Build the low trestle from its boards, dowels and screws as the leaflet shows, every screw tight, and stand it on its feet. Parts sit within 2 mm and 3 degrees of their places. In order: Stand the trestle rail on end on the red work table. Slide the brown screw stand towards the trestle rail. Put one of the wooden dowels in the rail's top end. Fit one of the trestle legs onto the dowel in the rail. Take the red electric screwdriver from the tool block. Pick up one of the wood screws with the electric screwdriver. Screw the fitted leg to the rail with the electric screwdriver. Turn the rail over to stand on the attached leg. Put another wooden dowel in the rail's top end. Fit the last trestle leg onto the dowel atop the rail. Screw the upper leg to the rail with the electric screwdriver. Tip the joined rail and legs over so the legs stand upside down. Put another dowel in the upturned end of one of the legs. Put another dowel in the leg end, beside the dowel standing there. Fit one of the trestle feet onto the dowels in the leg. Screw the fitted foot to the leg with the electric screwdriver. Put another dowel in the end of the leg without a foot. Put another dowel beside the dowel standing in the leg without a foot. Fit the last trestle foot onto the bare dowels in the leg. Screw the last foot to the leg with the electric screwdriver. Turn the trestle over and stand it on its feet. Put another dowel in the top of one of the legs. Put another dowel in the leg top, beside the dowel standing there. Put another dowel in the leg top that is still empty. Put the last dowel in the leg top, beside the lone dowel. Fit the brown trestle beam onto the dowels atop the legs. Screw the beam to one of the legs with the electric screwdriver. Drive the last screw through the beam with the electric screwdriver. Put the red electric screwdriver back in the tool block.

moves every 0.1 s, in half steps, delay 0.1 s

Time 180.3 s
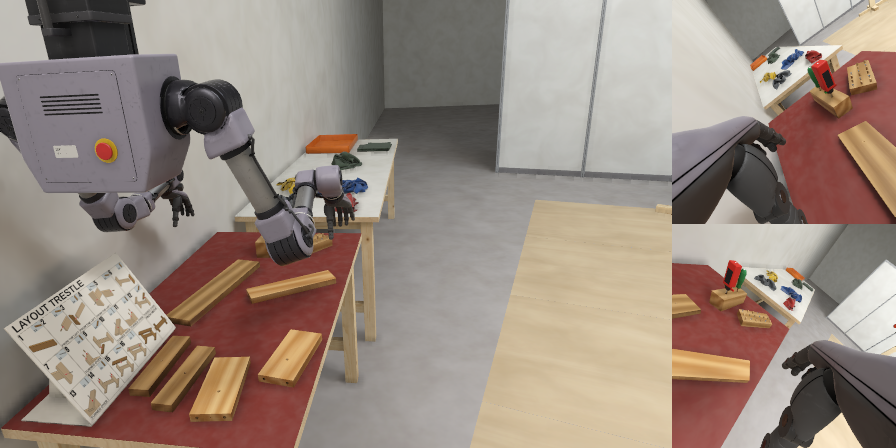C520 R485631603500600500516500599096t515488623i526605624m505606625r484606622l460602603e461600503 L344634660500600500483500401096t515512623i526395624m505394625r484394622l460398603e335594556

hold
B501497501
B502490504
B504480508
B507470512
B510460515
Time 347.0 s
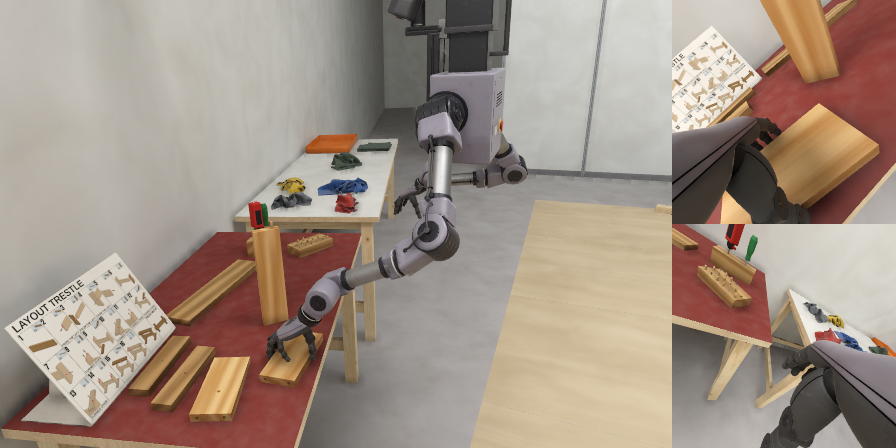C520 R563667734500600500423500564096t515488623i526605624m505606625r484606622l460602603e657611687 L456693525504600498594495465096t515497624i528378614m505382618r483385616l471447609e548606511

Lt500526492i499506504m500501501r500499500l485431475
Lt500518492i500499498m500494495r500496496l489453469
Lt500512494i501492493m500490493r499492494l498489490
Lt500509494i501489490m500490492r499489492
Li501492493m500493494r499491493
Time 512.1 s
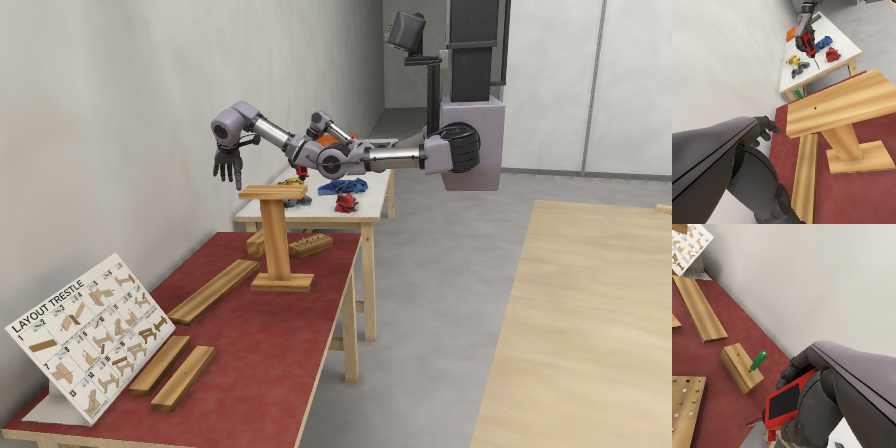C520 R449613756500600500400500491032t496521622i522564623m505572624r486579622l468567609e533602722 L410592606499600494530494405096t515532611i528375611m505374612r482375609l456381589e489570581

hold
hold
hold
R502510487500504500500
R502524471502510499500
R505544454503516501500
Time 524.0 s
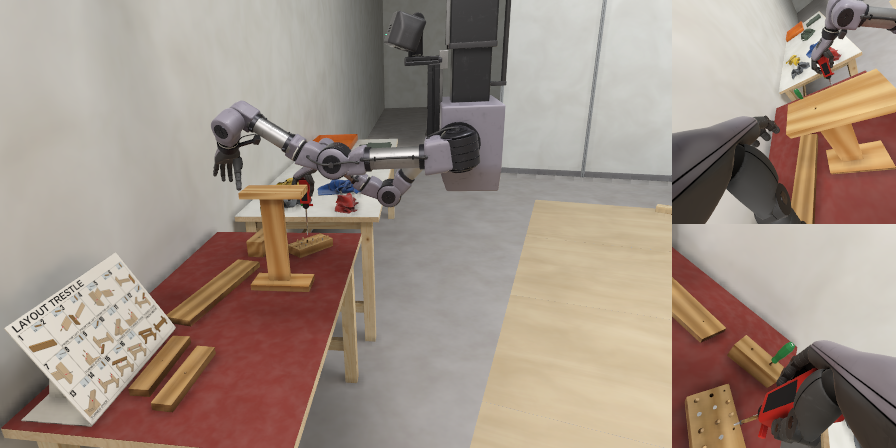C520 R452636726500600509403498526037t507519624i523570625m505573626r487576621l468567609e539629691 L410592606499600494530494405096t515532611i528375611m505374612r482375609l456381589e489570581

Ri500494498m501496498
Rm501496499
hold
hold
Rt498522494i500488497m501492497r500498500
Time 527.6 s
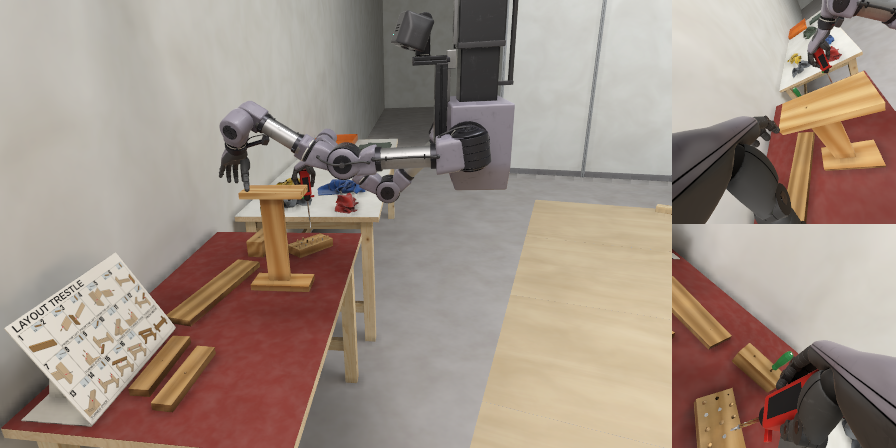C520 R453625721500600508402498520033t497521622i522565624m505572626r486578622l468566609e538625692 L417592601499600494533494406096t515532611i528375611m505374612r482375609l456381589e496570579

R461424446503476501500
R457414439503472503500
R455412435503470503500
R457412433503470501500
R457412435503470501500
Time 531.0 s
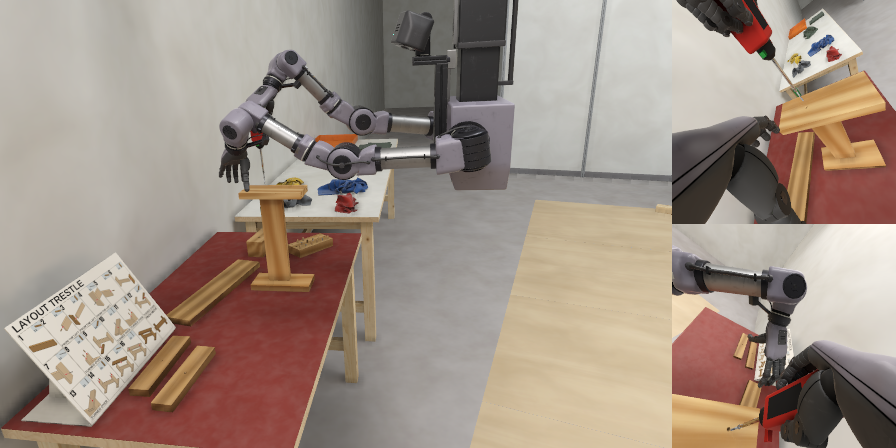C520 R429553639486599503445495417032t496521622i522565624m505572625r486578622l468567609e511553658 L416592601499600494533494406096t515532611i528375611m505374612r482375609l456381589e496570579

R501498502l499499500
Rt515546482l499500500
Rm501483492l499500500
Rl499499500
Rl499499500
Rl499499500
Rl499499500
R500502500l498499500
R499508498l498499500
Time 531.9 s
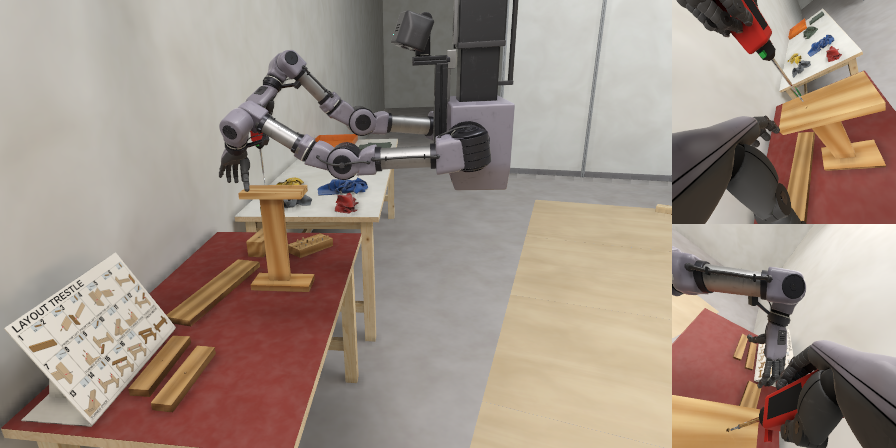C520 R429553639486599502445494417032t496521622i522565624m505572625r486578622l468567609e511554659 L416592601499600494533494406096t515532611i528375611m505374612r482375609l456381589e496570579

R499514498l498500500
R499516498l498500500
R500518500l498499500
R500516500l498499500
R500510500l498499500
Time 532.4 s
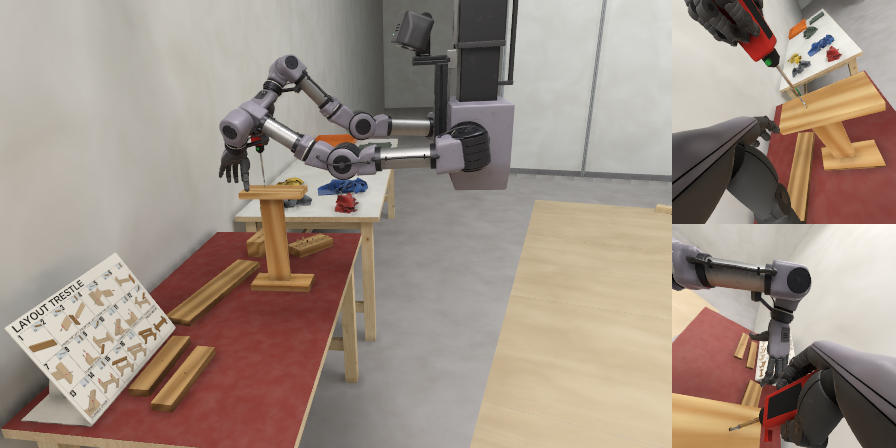C520 R429557639486599503445494417032t496521622i522565624m505572625r486578622l468567609e511558658 L416592601499600494533494406096t515532611i528375611m505374612r482375609l456381589e496570579

Rl498499500
R500500500l498499500
Ri499480492l498499500
Rl498499500
Rl498499500
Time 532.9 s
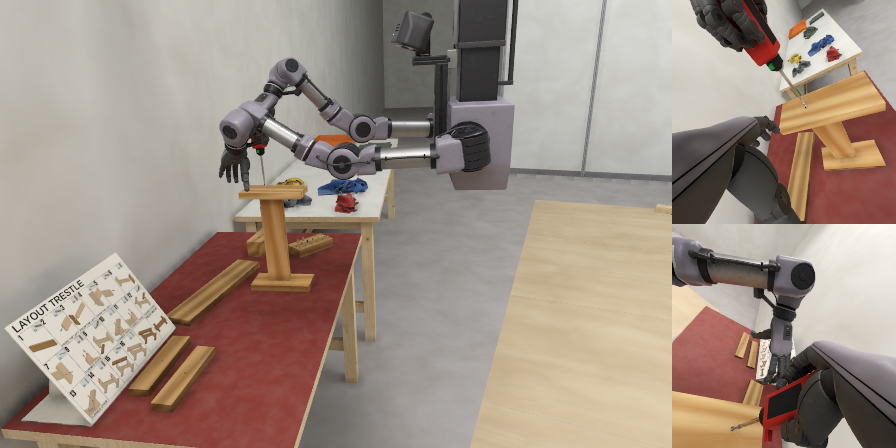C520 R429559639486599503445494417032t496521622i522565624m505572625r486578622l468567609e511560658 L416592601499600494533494406096t515532611i528375611m505374612r482375609l456381589e496570579

Rl498499500
R498502501t516546482l498499500
R498508501l498499500
R498512501l498499500
R497512499l498500500
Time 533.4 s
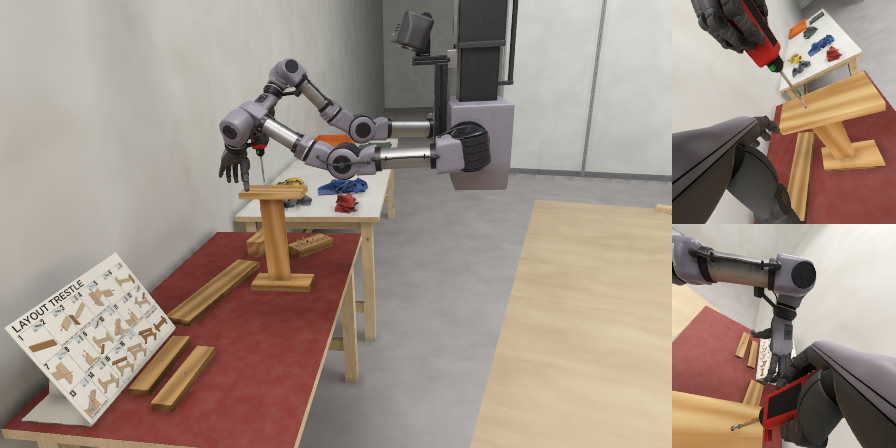C520 R429560639486599503445494417033t497521622i522565624m505572625r486578622l468567609e511560658 L416592601499600494533494406096t515532611i528375611m505374612r482375609l456381589e496570579

R496514499l498500500
R496514501l498499500
R498512501l498499500
R498512501l498499500
R498512501l498499500
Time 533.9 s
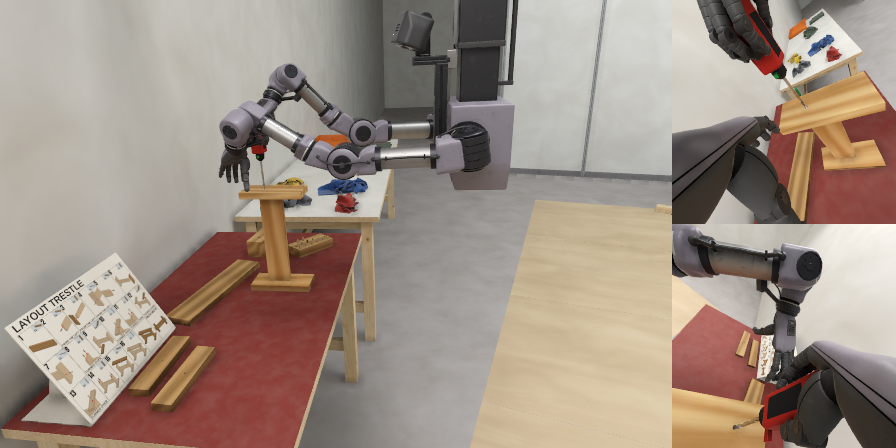C520 R429563639486599502445494417033t497521622i522565624m505572625r486578622l468567609e511563658 L416592601499600494533494406096t515532611i528375611m505374612r482375609l456381589e496570579

R498512501l498499500
R498512501r502491498l498499500
R496512501r502491498l498499500
R496516501t515547482r502491498l498499500
R496522501r501491499l498499500
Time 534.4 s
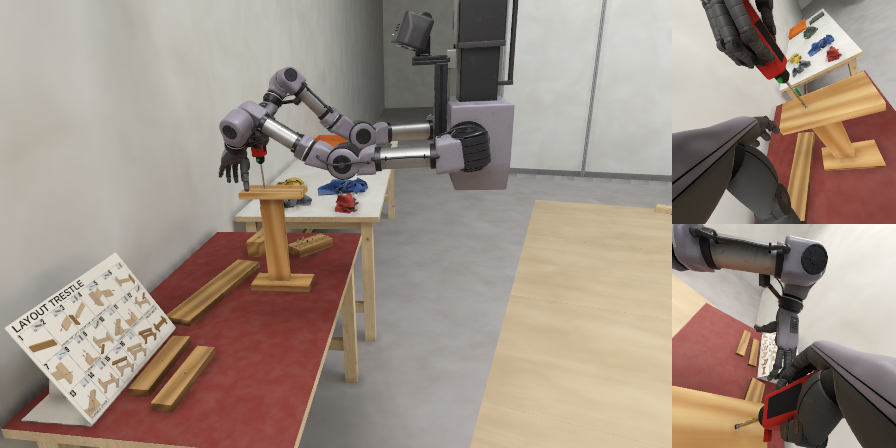C520 R428566639486599502445494417032t497521622i522565624m505571625r486578621l468567609e511565657 L416591601499600494533494406096t515532611i528375611m505374612r482375609l456381589e496570579

R498526501r501491499l498499500
R498530501l498499500
R498534501t523549481i499482494m500485496r500494499l500498500
R499536503
R499538503
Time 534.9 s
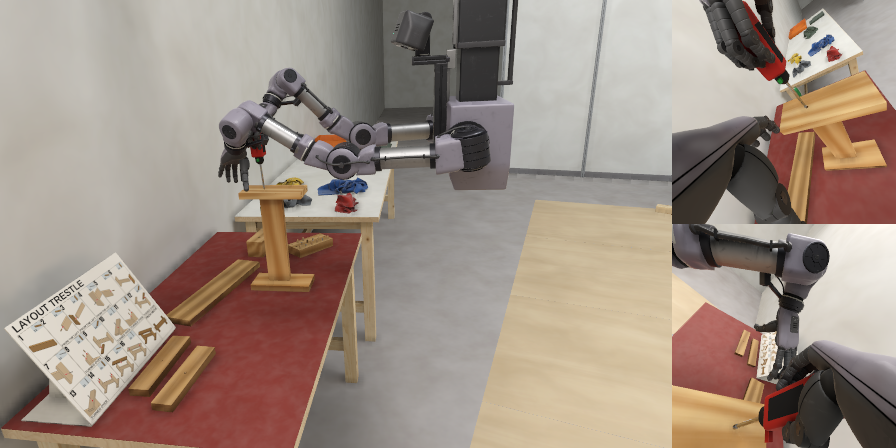C520 R428566639485599502445494417032t495520621i522563623m505571624r486578621l468568609e511566657 L416591601499600494533494406096t515532611i528375611m505374612r482375609l456381589e496570579

R501538502499500498500
R501538502
R499540503
hold
hold
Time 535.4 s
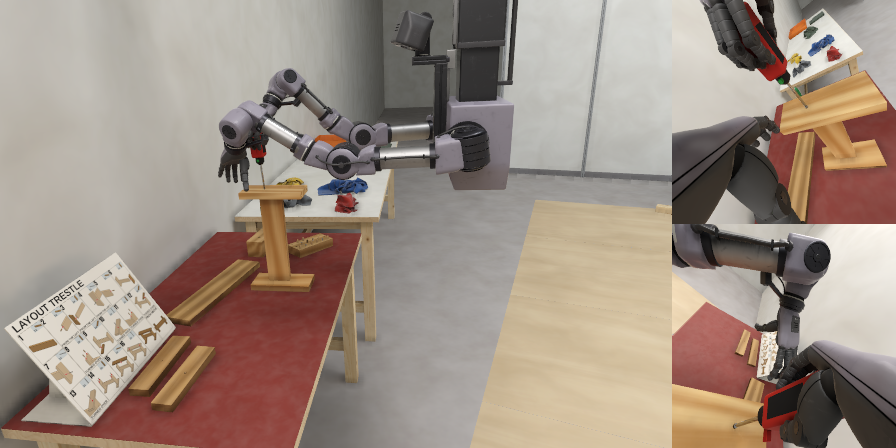C520 R427567639485599503446494416033t497520622i522564624m505571625r486578621l468567609e511566657 L416591602499600494533494406096t515532611i528375611m505374612r482375609l456381589e496570579

hold
R498538501
R498538501
hold
R501538502
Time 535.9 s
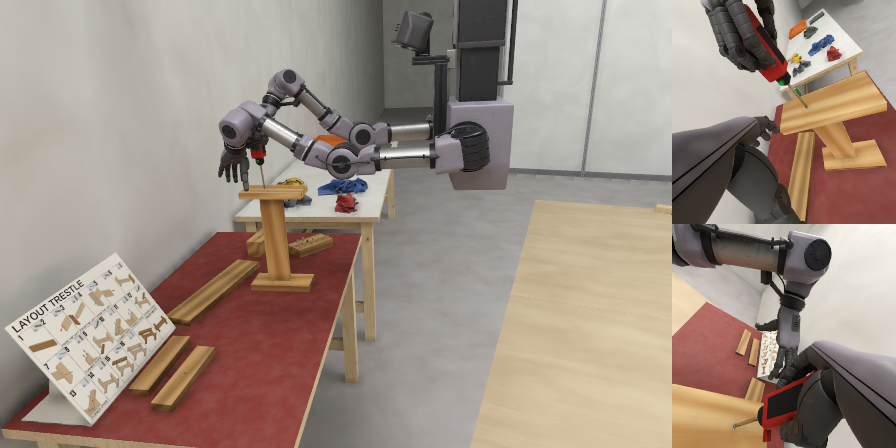C520 R427567639485599503446494416033t497520622i522564624m505571625r486578621l468567609e511566657 L416591602499600494533494406096t515532611i528375611m505374612r482375609l456381589e496570579

R499540503
hold
hold
hold
R498540501
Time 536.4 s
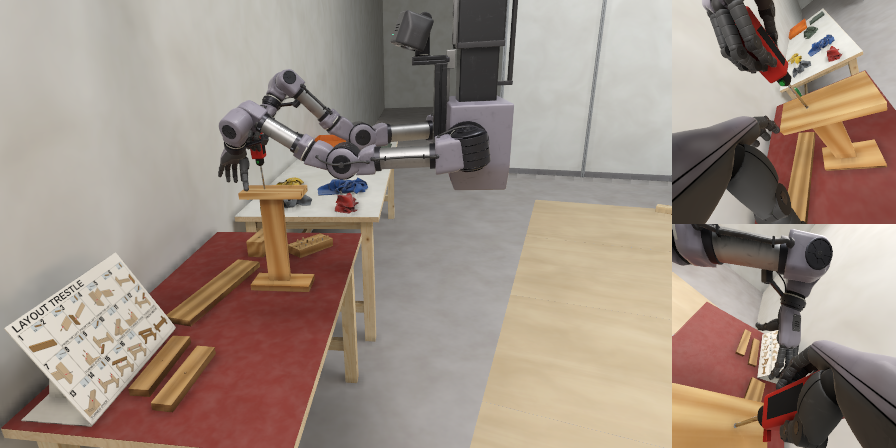C520 R427568639485599503446494416033t497520622i522564624m505571625r486578621l468567609e511567657 L416591601499600494533494406096t515532611i528375611m505374612r482375609l456381589e496570579

hold
hold
R501538502
R501538502
R498540501
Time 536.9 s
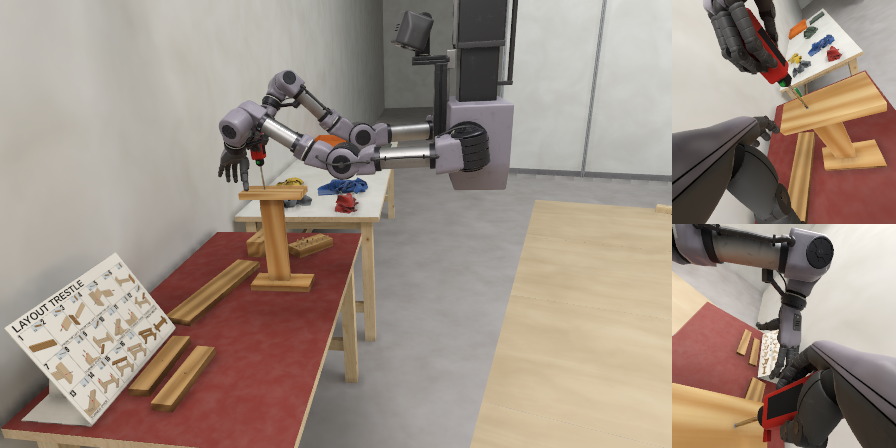C520 R427568639485599503446494416032t497520622i522564624m505571625r486578621l468567609e511567657 L416591601499600494533494406096t515532611i528375611m505374612r482375609l456381589e496570579

hold
hold
hold
R499538503
R499538503
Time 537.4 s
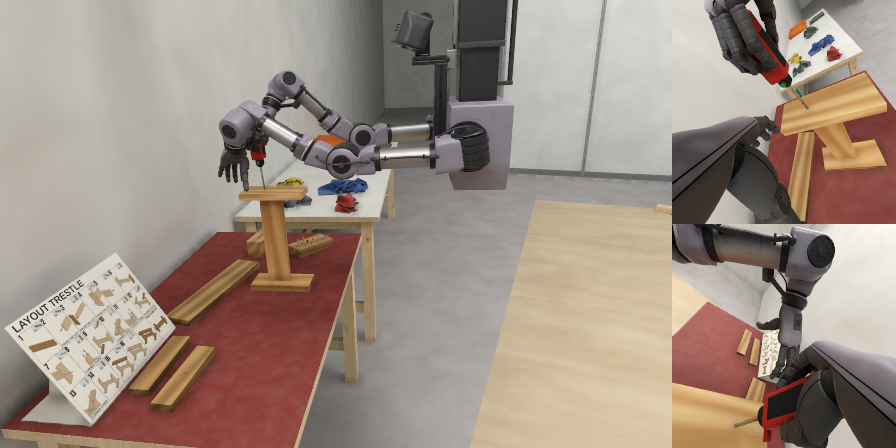C520 R427569639485599503446494416032t497520622i522564624m505571625r486578621l468567609e511567657 L416591602499600494533494406096t515532611i528375611m505374612r482375609l456381589e496570579

hold
hold
hold
hold
hold
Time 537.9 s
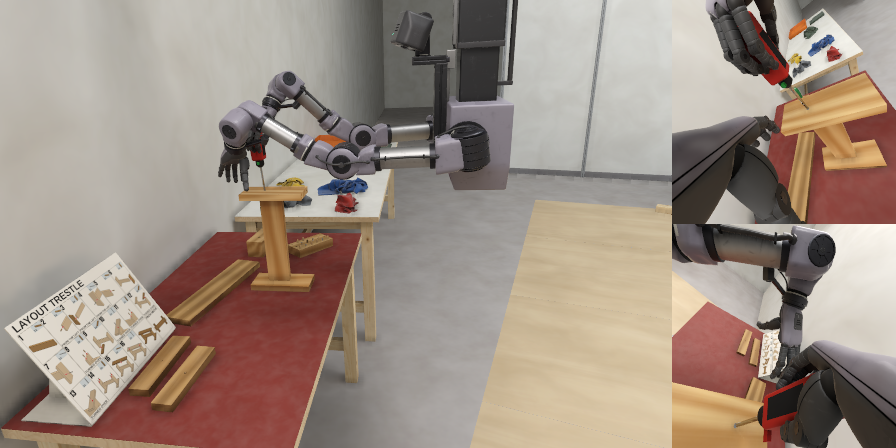C520 R427569639485599503446494416032t497520622i522564624m505571625r486578621l468567609e511567657 L416591601499600494533494406096t515532611i528375611m505374612r482375609l456381589e496570579

hold
hold
hold
R498536501
R498536501
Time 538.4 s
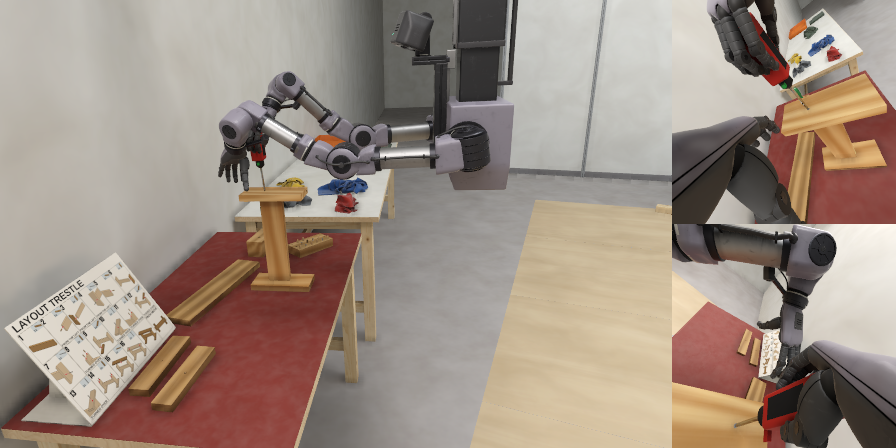C520 R427569639485599502446494416032t496520622i522564624m505571625r486578621l468567609e511568657 L416591601499600494533494406096t515532611i528375611m505374612r482375609l456381589e496570579

R498538501
hold
R499538503
R499538503
R499540503
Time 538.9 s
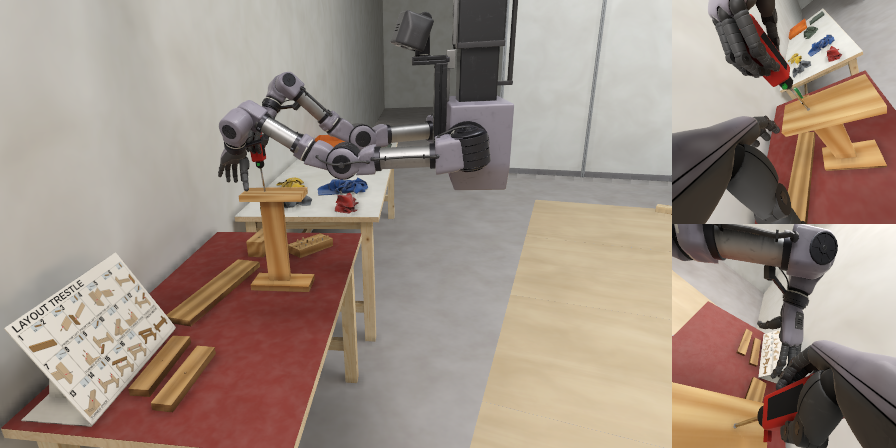C520 R427570639485599503446494416032t496520622i522563623m505571625r486578621l468568609e511568657 L416591602499600494533494406096t515532611i528375611m505374612r482375609l456381589e496570579

hold
hold
R499540503
hold
hold
R499530503
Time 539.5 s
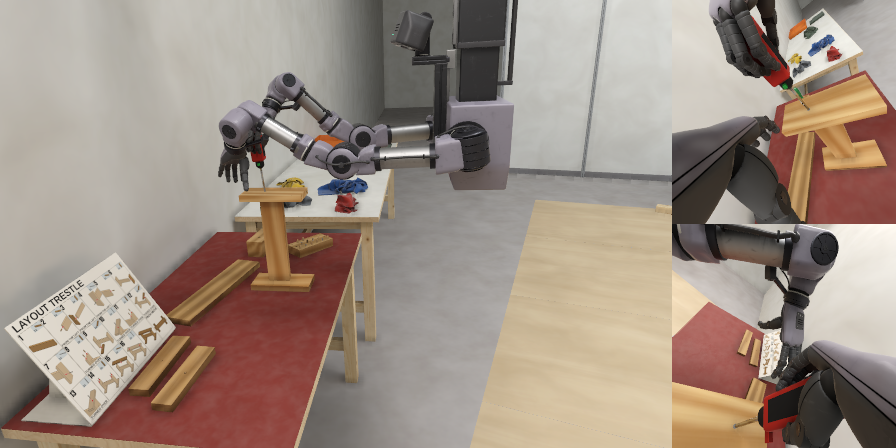C520 R427570639485599502447494415031t494519621i522561623m505570624r486578621l467568609e511568657 L416591601499600494533494406096t515532611i528375611m505374612r482375609l456381589e496570579

R499520503
R499506503
R496490501
R496472501
R496458501t519548480i498479491
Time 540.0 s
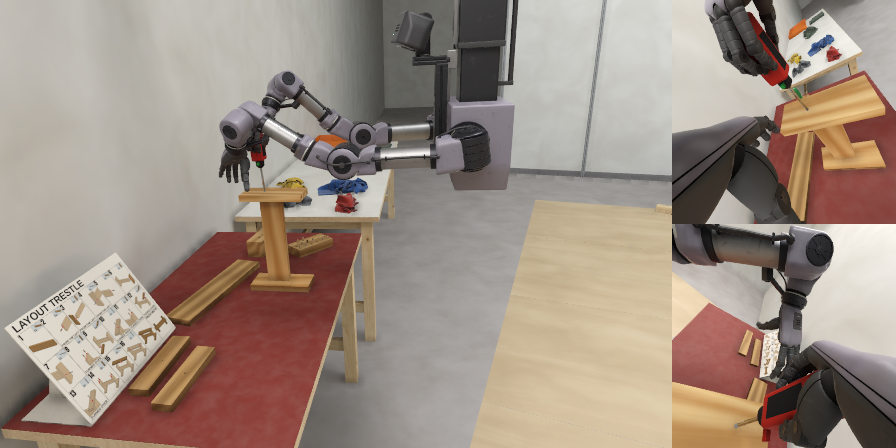C520 R427569639487599502446495416033t500520622i522566625m505572626r486578621l468566609e511566658 L417592601499600494533494406096t515532611i528375611m505374612r482375609l456381589e496570579

R498452501t515547481i498475490m500483494
R500464500
R500480500t512547481
R500490500501500502500
hold
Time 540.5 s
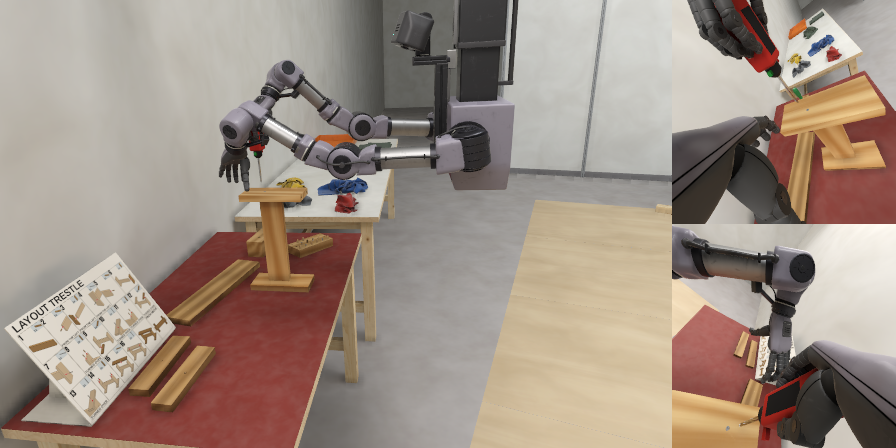C520 R427560640486599502445494417034t500521622i522567625m505572626r486578621l468566609e511558659 L416591601499600494533494406096t515532611i528375611m505374612r482375609l456381589e496570579

Rt513546482
hold
hold
Lt500499500i500501501
Rt514546482i498477490r501493499 Lt500496503i499505505m500503502r500501501
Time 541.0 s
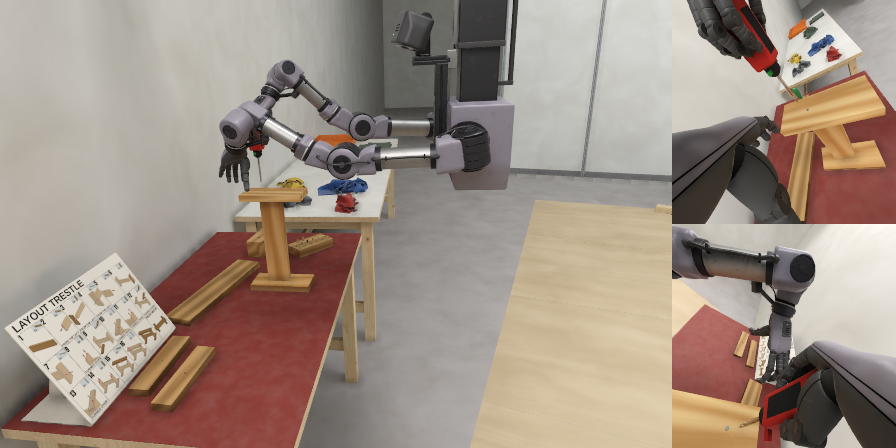C520 R427560640485599503445494416033t498521622i522566625m505572626r486579621l468566609e511558659 L416591601499600494533494406096t515532611i528375611m505374612r482375609l456381589e496570579

Lt500489508i499510509m500509507r501506505l501503503
Lt500484511i498516511m500511509r501512509l502507507
Lt500486508i498514508m500514509r502515510l502509508
Rt514546482r501493499 Lt500490505i499510505m500512507r501510506l502511509
Lr501508504
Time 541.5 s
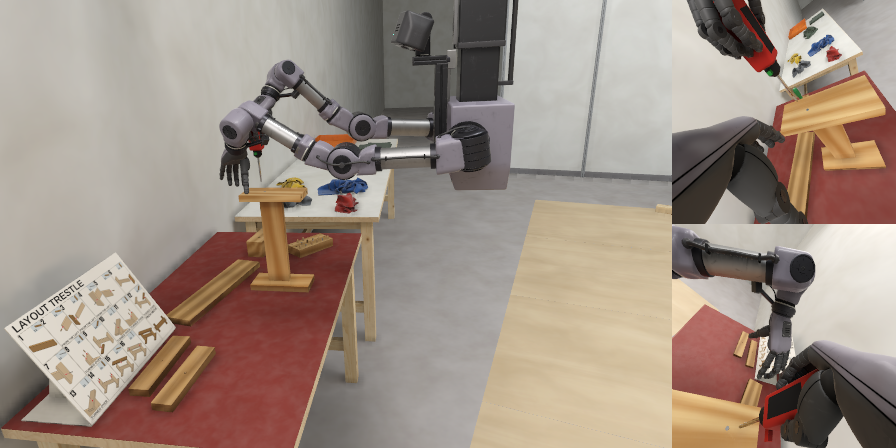C520 R427560640485599503445494416032t496521622i522565624m505572626r486579621l468566609e511558659 L416592601499600494533494406096t515516622i526392623m505389623r483388619l458389597e496570579

Ll501505504
Ll501504503
L500506500504498499500
L501518502509494495500
L503534501515490488500
